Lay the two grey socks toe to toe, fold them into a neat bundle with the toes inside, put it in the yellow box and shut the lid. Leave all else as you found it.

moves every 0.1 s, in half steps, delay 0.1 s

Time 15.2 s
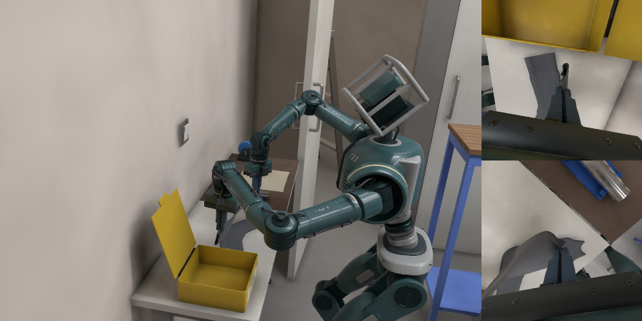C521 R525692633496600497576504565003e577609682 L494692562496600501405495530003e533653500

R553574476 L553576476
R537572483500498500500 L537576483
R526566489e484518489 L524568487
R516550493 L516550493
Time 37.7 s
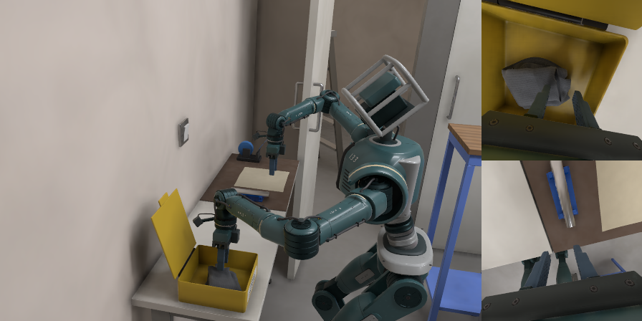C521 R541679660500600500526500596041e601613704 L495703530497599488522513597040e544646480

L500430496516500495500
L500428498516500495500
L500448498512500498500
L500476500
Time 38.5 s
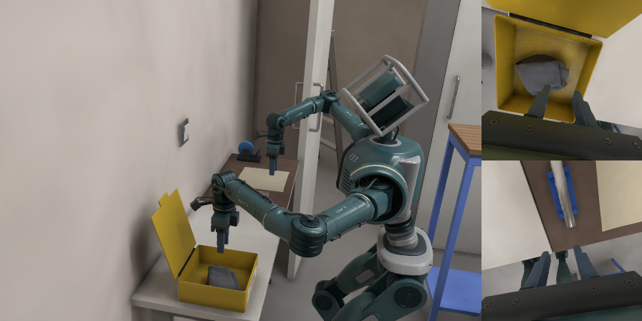C521 R541679660500600500526500596041e601613704 L494687530500600500522500598040e547641477

L460422487505500526500e508474492
L455412485505500528500e510470492
L453410484505500530500e508476494
L451410486505500530500
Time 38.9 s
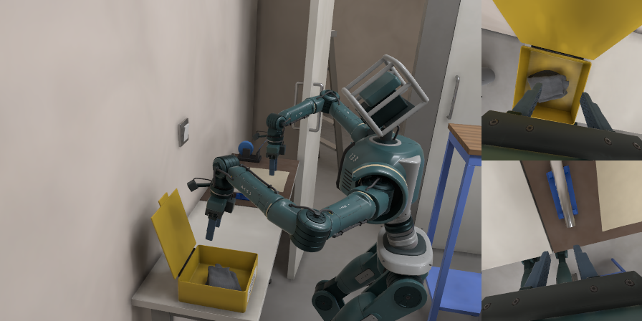C521 R541679660500600500526500596041e601613704 L486670527481598503522501598072e548636475

L448408488505500530500
L444414492505500528500
L434426498505500526500
L428438504505500522500
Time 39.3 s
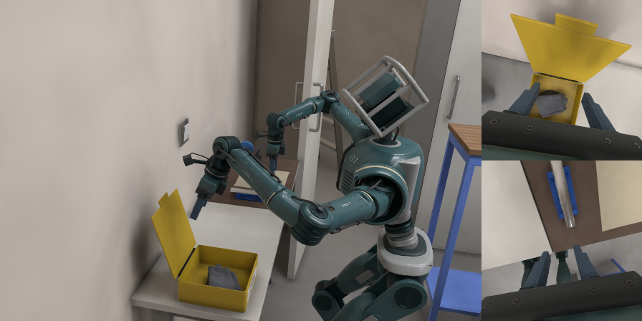C521 R541679660500600500526500596041e601613704 L474651525461592507522501598074e548632476

L432458508505500516500
L440472510504500514500
L452482510504500510500
L466488507502500506500
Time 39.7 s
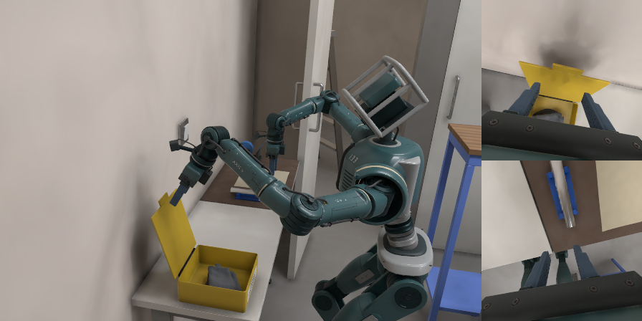C521 R541679660500600500526500596041e601613704 L461643526451587510522501598074e543630482

L482494505
L494500502500500502500
hold
hold
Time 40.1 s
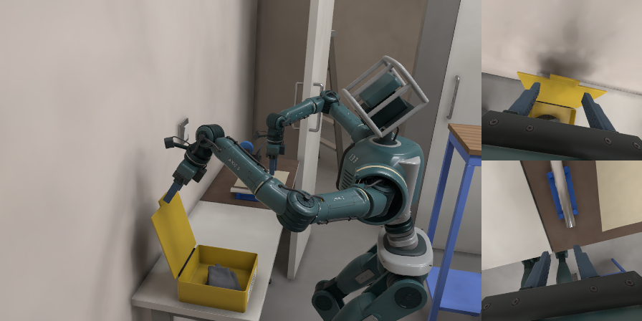C521 R541679660500600500526500596041e601613704 L457642527450586511522500598074e541629485

hold
L500500500
L490506502
L474518511
L464526515e485498523
L468522513
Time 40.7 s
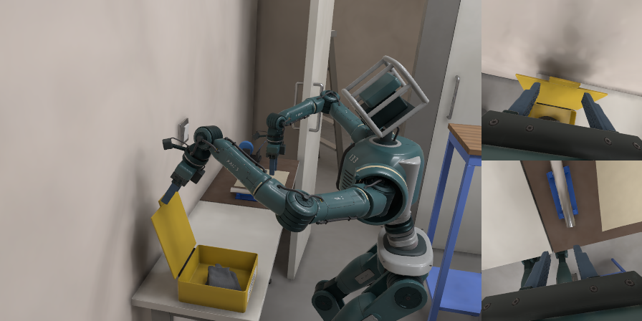C521 R541679660500600500526500596041e601613704 L455644528450586511522500598074e540629487

L480512509
hold
L496502500
hold
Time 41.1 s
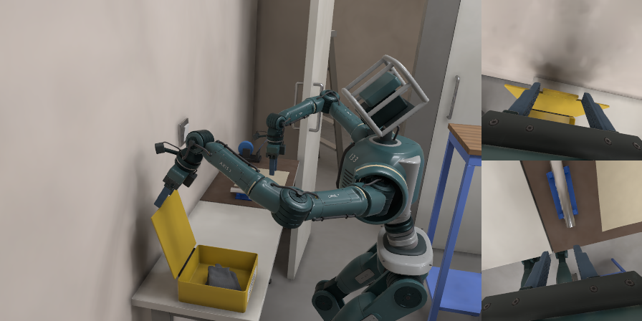C521 R541679660500600500526500596041e601613704 L450647530450586511522500598074e538629490

L500500500
L502500502500500500479
hold
hold
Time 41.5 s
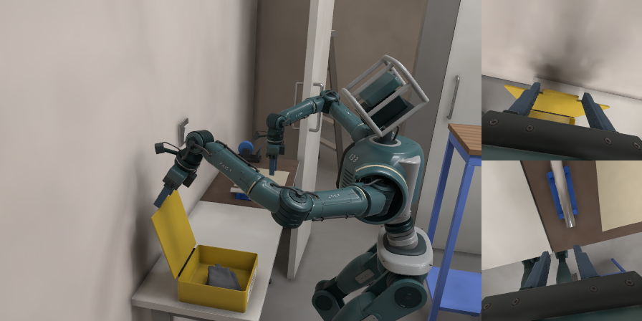C521 R541679660500600500526500596041e601613704 L450647530450586511522500598071e538629490

L500500500
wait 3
L500500502500500500490
L504498502
L514496500
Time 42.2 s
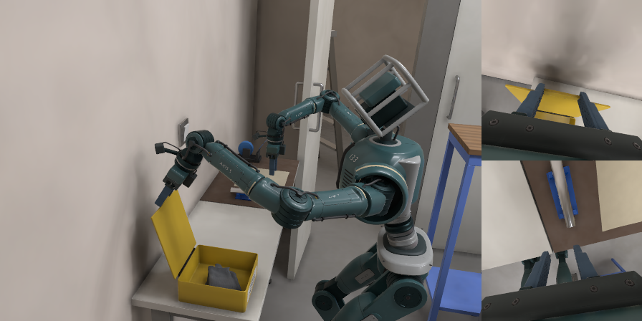C521 R541679660500600500526500596041e601613704 L450647530450586511521500598060e538629490

L528494493
L546490488
L562490486
L576494485
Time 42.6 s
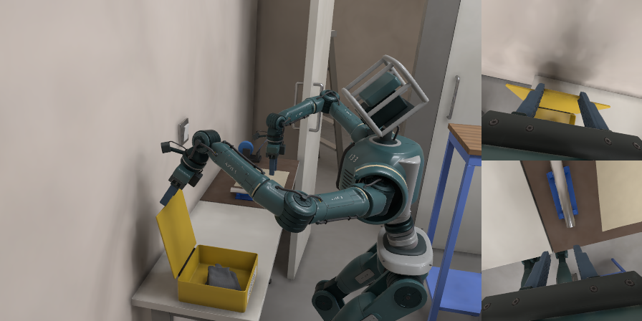C521 R541679660500600500526500596041e601613704 L455646529448585511521500598060e541630485

L589500481500500498500
L597510479
L601520477
L601532479
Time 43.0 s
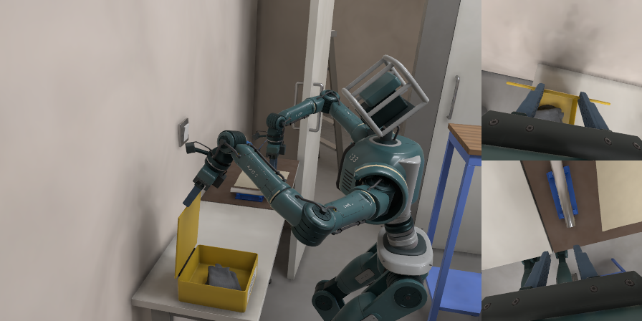C521 R541679660500600500526500596041e601613704 L473645525447584512522500598060e551632473

L595542479500500498500
L593552481
L587562481
L581570483
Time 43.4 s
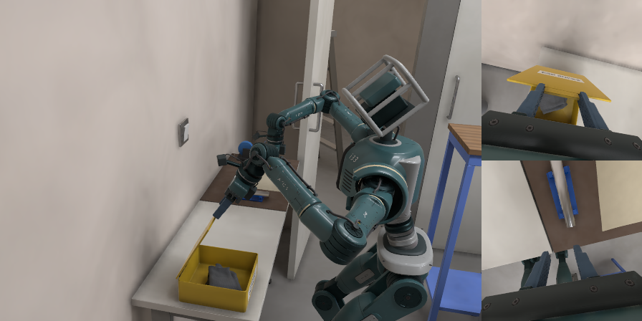C521 R541679660500600500526500596041e601613704 L494652520447584512521500598060e567636461

L574578486500500498490
L566586486
L556590488
Re500498500 L542590491e560504488
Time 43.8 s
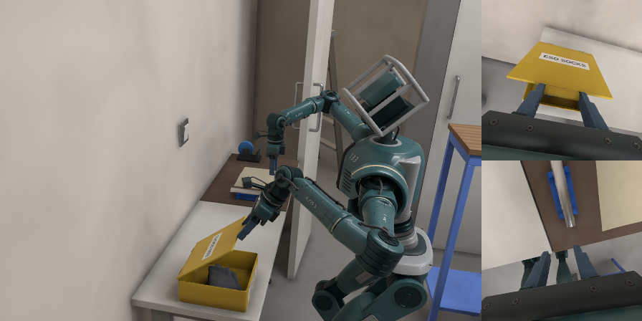C521 R541679660500600500526500596041e601613704 L510667516447584512521500598060e586638454

L530584493500500500500
L520576495
L514568496
L508556498
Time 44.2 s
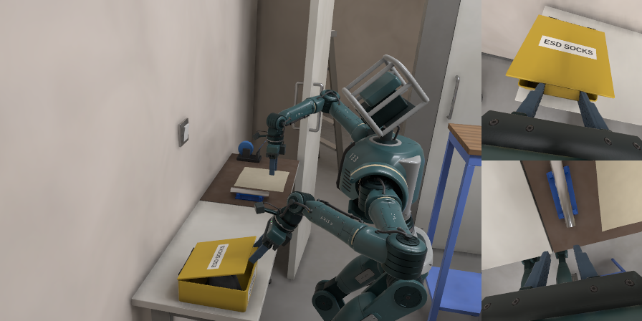C521 R541679660500600500526500596041e601613704 L518684515446583512521500598060e597638452

L504542498
L502532498
L500522500
L500516500
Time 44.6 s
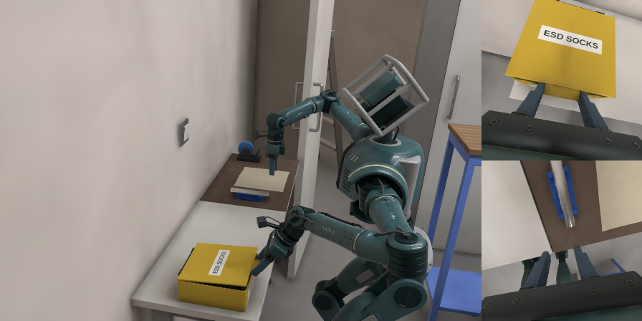C521 R541679660500600500526500596041e601613704 L519693515446583512521500598060e598637452

L500512500
L498510500
L498508500
L498508500
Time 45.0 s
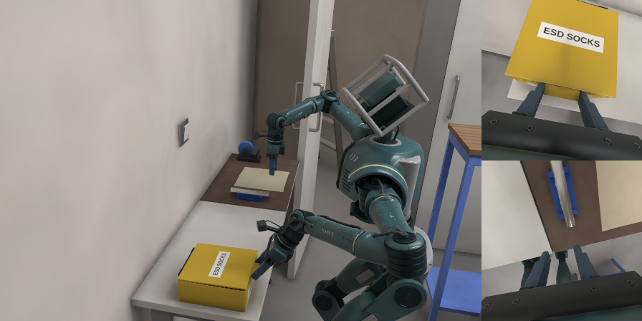C521 R541679660500600500526500596041e601613704 L520696515446583512521500598060e597637452

L498508500
L498506500
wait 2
L500500500500500500500
hold
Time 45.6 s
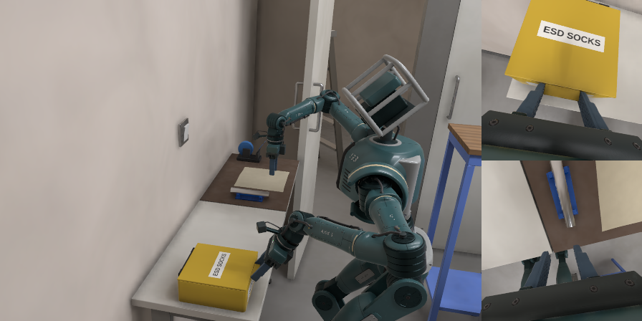C521 R541679660500600500526500596041e601613704 L520697515446583512521500598059e597637452

hold
hold
L500502500500500500530
L500504498
hold
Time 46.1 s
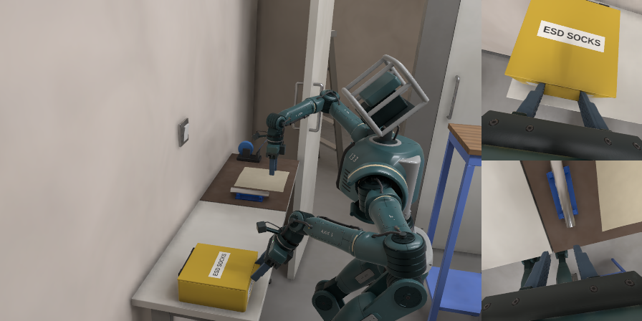C521 R541679660500600500526500596041e601613704 L520697515446583512521500598059e597637452

hold
L500500500
hold
L500500500500502498500
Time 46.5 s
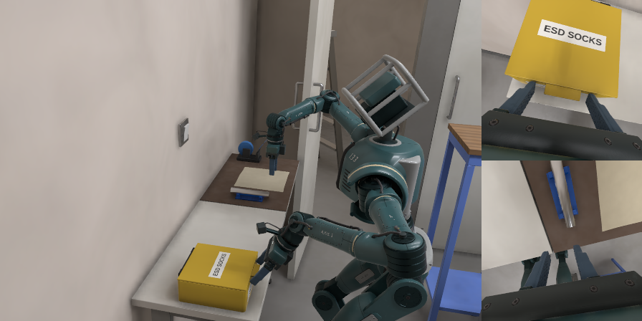C521 R541679660500600500526500596041e601613704 L520697514446583512521500598089e597637452

L502498500
L504488500
L508468498
L506444498498500496500
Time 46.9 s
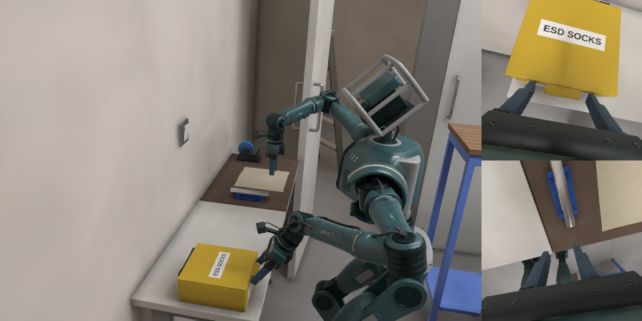C521 R541679660500600500526500596041e601613704 L520697514447584512522500598089e598636452

L498420498496500486500
L492408502493502478500
L490408504493502476500
L492422504495502478500
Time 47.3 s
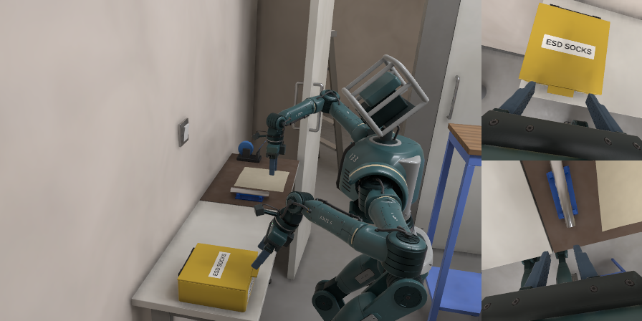C521 R541679660500600500526500596041e601613704 L520681514454588510522501597089e595637452

L494436502497502482500
L496456502498500488500
L498478502498500494500
hold
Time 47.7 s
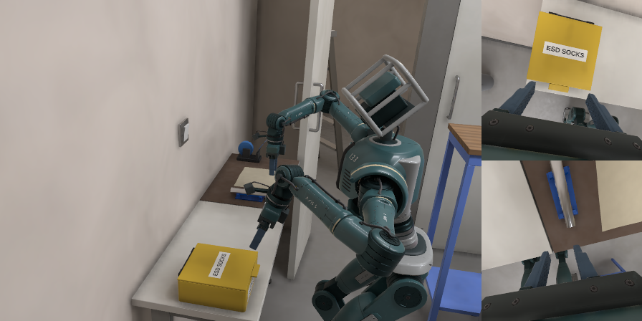C521 R541679660500600500526500596041e601613704 L519668515466594508524500597089e583637454

hold
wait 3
L498502498
hold
hold
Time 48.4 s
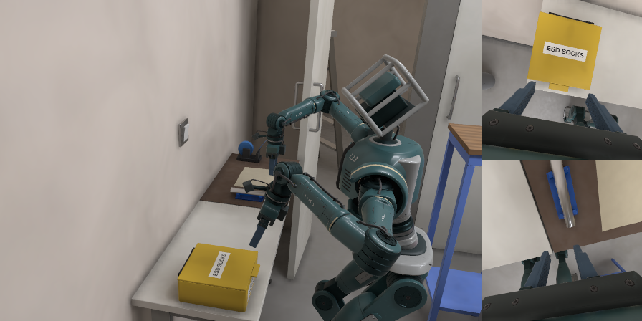C521 R541679660500600500526500596041e601613704 L519667515467594508524500597089e582637455

hold
hold
hold
hold
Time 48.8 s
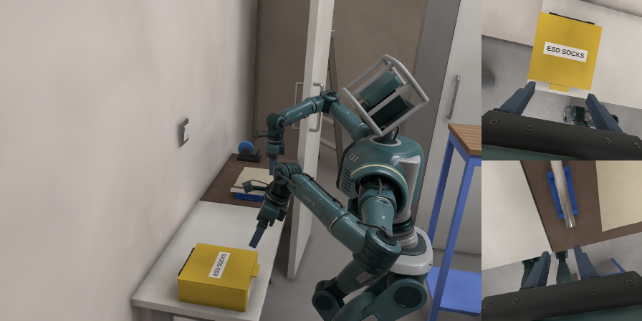C521 R541679660500600500526500596041e601613704 L518667515467594508524500597089e582637455

hold
hold
hold
hold
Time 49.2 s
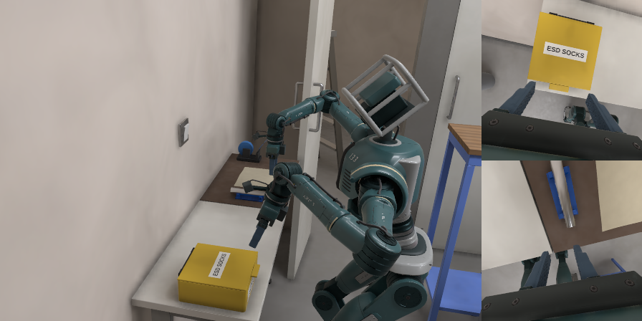C521 R541679660500600500526500596041e601613704 L518667515467594508524500597089e582637455

done
